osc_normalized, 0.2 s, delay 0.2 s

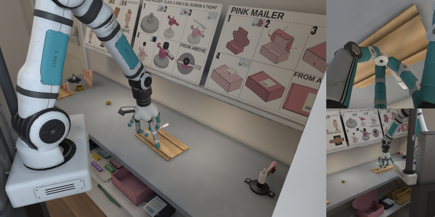R 412 204 54, 13 3 -99, 92 38 13, 18, tips 0 -16 146, 101 -33 139, 11 15 146, -10 13 147, -101 -33 138. Base. Camera 203 -615 654, 27 82 -50, 95 -31 1

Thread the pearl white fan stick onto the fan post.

[0.176, -0.210, 0.092, -0.001, -0.117, 0.004, 0.96, 0.000, 0.007, -0.003, 0.004, 0.002, 0.000, -0.006, -0.010, -0.007, 0.009, -0.006, -0.005, 0.026, 0.007, 0.015, 0.000, 0.000, 0.000]
